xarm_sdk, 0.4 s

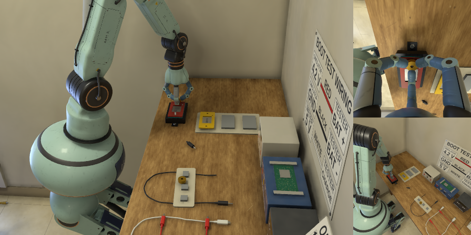R 241 208 37, 1 0 -100, 85 -53 1, 19, tips 0 -18 132, 15 8 132, -15 8 132. Camera 324 -1143 811, -6 85 -53, 100 4 -4
arm.set_servo_cartesian([241.2, 208.4, 36.7, 179.6, -0.5, 57.7])
arm.set_gripper_position(112)
arm.move_thumb(0.0, -17.6, 131.8)
arm.move_index(15.1, 8.0, 132.4)
arm.move_middle(-15.5, 8.0, 132.4)

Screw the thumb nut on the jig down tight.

arm.set_servo_cartesian([241.8, 209.1, 36.6, 180.2, -0.6, 5.1])
arm.set_gripper_position(24)
arm.move_thumb(0.0, -12.5, 129.1)
arm.move_index(5.7, 4.0, 126.9)
arm.move_middle(-6.2, 3.6, 126.7)
